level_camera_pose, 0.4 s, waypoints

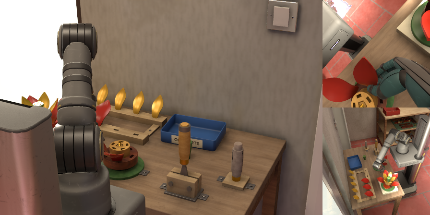R -185 713 1267, 68 41 -61, -56 83 -7, 10, tips 12 29 104, 18 52 104, 4 51 103. Base. Camera 1592, -1 43 90, 100 1 0
R454678567568541439444583493010t500500500i500500500m500500500 B500500500

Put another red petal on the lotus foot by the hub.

R453671576566541437444583495018t500495501i500503501m500504502
